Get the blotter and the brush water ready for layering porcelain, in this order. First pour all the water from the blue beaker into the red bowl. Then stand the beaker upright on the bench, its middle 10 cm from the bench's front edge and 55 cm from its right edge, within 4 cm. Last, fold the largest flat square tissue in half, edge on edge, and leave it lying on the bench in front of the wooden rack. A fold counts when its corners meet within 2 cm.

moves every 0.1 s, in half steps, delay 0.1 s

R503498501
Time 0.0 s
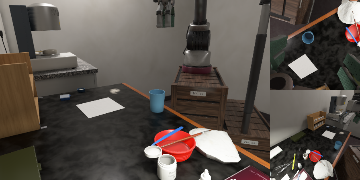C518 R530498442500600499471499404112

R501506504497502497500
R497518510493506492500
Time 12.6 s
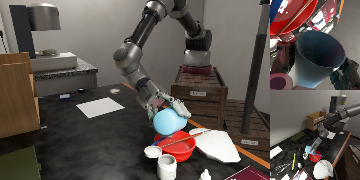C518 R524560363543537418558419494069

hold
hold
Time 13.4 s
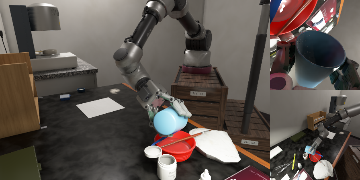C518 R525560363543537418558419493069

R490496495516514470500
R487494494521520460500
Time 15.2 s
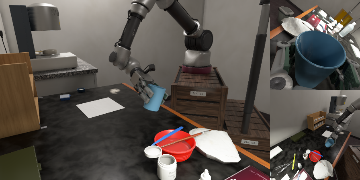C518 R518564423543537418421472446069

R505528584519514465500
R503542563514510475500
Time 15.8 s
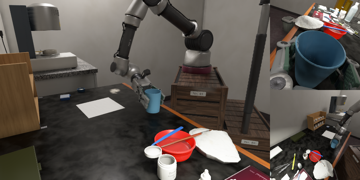C518 R518576440544537418412500453069

R502516499
hold
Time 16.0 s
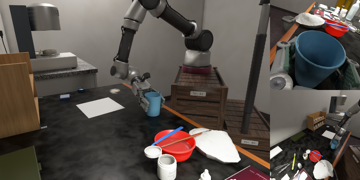C518 R518579440544537418412500453069

R503500501
hold
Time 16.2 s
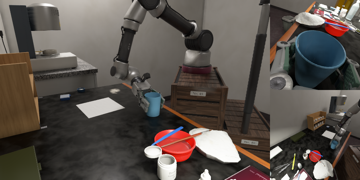C518 R518579440544537418412500453069

R503498501
hold
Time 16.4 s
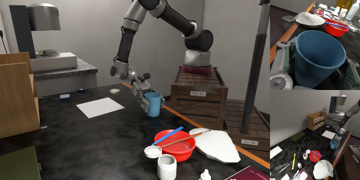C518 R518579440544537418412500453069

hold
hold
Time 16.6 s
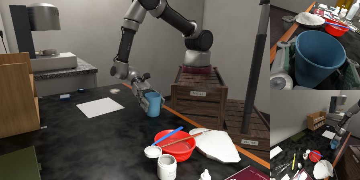C518 R518579440544537418412500453069

hold
hold
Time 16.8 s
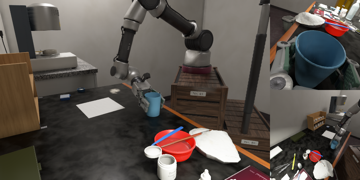C518 R518579440544537418412500453069

hold
hold
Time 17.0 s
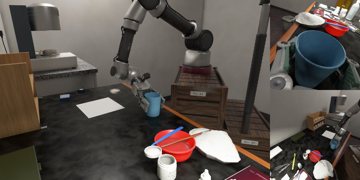C518 R518579440544537418412500453069

R503496501500500500527
hold
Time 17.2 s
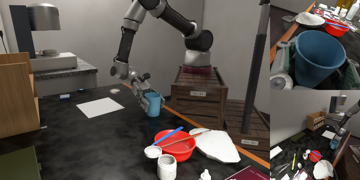C518 R518579440544537418412500453069

hold
hold
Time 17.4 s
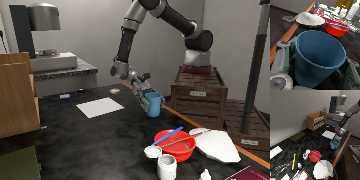C518 R518579440544537418412500453073

hold
hold
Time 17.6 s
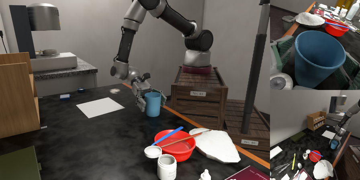C518 R518579440544537418412500453096

hold
R497494508
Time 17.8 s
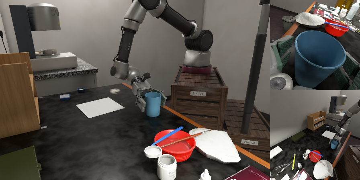C518 R518579440544537418412500453096

R489490521
R478480543
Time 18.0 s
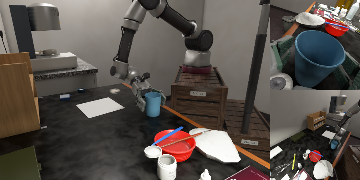C518 R518579441544537418412500453096

R467470564501498502497
R453466574504490509500
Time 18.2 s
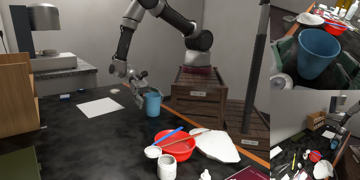C518 R515577446544537418412500453096

R441472570505478519495
R434482551507466529500
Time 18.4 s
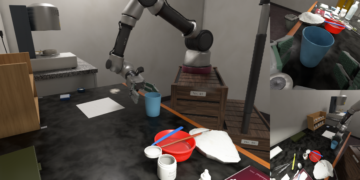C518 R510574453546540421414497449096

R435494532510456537493
R438500517512452542500
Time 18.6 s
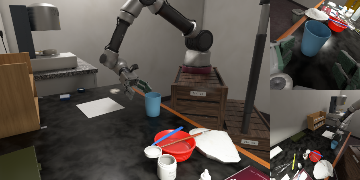C518 R502573458551547428422489438089

R439502513511450545497
R436502512511452545500
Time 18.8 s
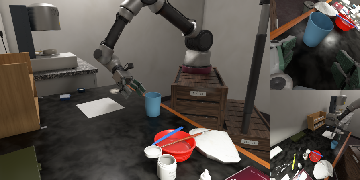C518 R496573460554558439436481426085

R436504512513452544496
R438504511513450544500
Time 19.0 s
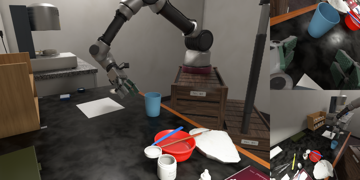C518 R489573461554568450452475416082

R438502511511450545497
R436502512511450545500
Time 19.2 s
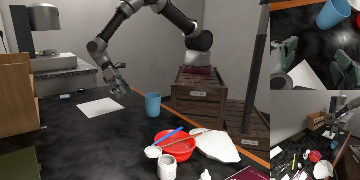C518 R483574463551577462472473408078

R436502512511452545497
R436502512511452545500
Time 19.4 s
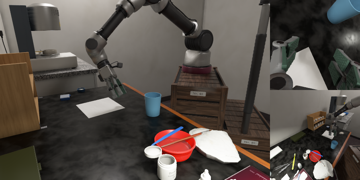C518 R476574464544586473492474404075

R436502512511450545497
R436502512513450544500
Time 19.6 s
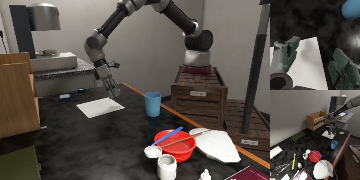C518 R469575465534592482512477403072

R435502510513450544500
R439510509510454543497
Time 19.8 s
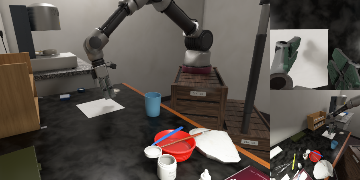C518 R463575467523597491531485406071

R445524508509458539500
R462532506506470528500
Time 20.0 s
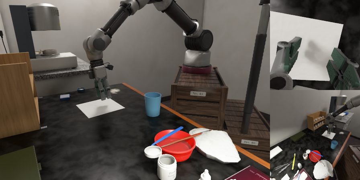C518 R456577467509600497547493412068

R482536505504484516500
R496526501
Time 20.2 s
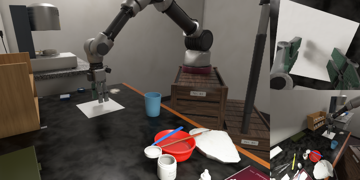C518 R453581468502600500555499417068

hold
hold
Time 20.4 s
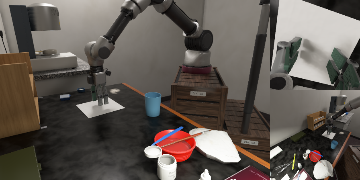C518 R452583468500600500556500417068

hold
R502498499
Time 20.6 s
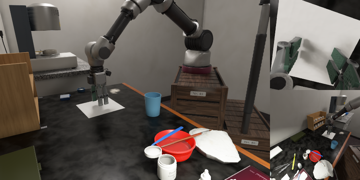C518 R452583468500600500556500417068

R500502500
R500506500
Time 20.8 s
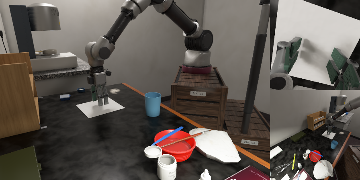C518 R452584468500600500556500417068

R498508501500502500500
R498508501
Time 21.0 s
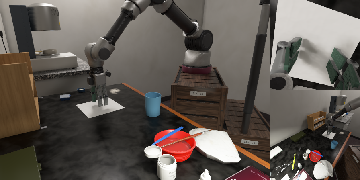C518 R452585468500600500556500417068

R496508501
R497508499
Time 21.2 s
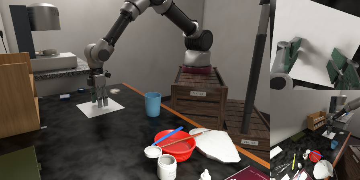C518 R452586468500600500555500417068

R497508499
R500508500
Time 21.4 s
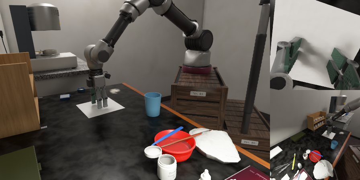C518 R451587468500600500555500417068

R501508502500502500500
R503508501
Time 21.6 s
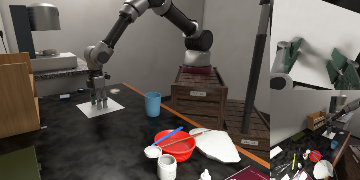C518 R451588468500600500555500417068

R503508501
R503496501
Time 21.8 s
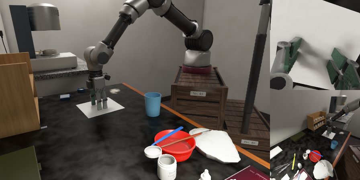C518 R451589468500600500555500416068

hold
hold
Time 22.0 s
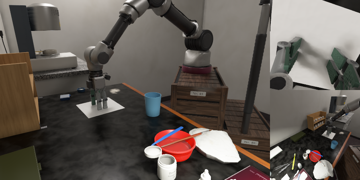C518 R451588468500600500555500416068

hold
hold
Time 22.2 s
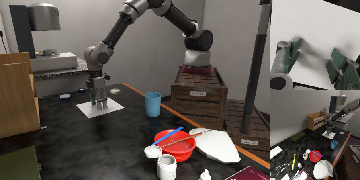C518 R451589468500600500555500416068

hold
R503500501
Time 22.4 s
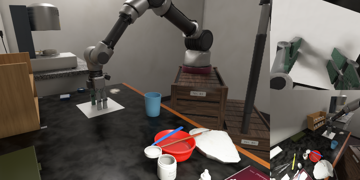C518 R451589468500600500555500416068

R503504501
hold
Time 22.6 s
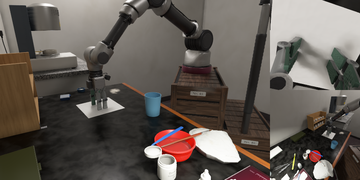C518 R451589468500600500555500416068

hold
hold
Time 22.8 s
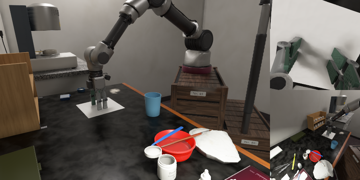C518 R451589468500600500555500416068

R503504501500500500500
R503504501500500500490
